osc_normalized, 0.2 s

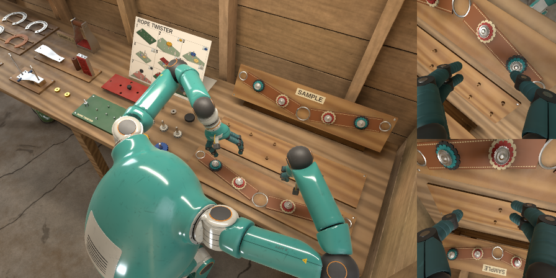R 439 -280 984, 36 2 -93, -48 86 -17, 79, tips 0 -49 145, 12 48 147, -12 48 147. L 339 -17 979, 19 -30 -94, -67 66 -35, 79, tips 0 49 146, 12 -48 147, -12 -48 146. Base. Camera -152 -488 1949, 39 46 -80, 73 -68 -3

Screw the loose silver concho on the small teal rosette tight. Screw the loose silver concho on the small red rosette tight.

[0.007, 0.002, 0.004, 0.001, -0.004, 0.013, -0.26, 0.000, 0.000, 0.000, 0.000, 0.000, 0.000, 0.000, 0.000, 0.000, 0.002, -0.002, 0.002, -0.009, 0.006, 0.042, -0.25, 0.000, 0.000, 0.000, 0.000, 0.000, 0.000, 0.000, 0.000, 0.000, 0.000, 0.000, 0.000]
